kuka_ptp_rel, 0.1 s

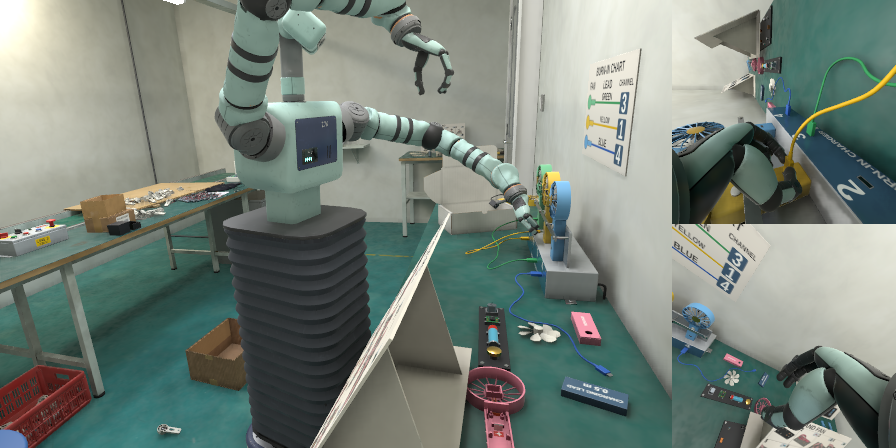R joints 137 53 -92 105 -112 99 -125, 431 -52 513, 0 0 -100, 99 -15 0, 35, tips 12 15 104, 18 63 106, 4 63 105. L joints 54 64 -72 72 -57 25 64, 598 337 103, 62 14 -77, -18 98 3, 3, tips 16 -28 91, 16 -48 92, 6 -38 53. Torso joints 321. Base. Camera 761 -918 485, -55 79 -27, 83 55 -7

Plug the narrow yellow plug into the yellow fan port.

R: GRIP(35.2)
L: PTP_REL {A1 0.04, A2 -0.16, A3 0.03, A4 -0.23, A5 -0.01, A6 0.09, A7 -0.08}
L: GRIP(0.0)
